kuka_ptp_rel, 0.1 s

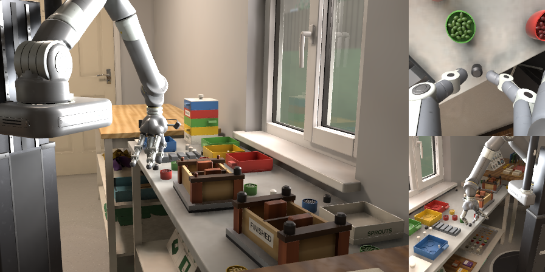R joints -100 43 -15 115 18 28 139, 92 473 799, 0 -1 -100, 16 -99 1, 32, tips 0 -29 176, 30 119 162, 0 27 178, -30 125 157. Torso joints 779. Base. Camera 957 -800 1176, -45 87 -18, 89 46 0

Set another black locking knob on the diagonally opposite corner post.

PTP_REL {A1 0.11, A2 0.54, A3 0.15, A4 -0.19, A5 0.35, A6 -0.34, A7 0.11}
GRIP(31.8)
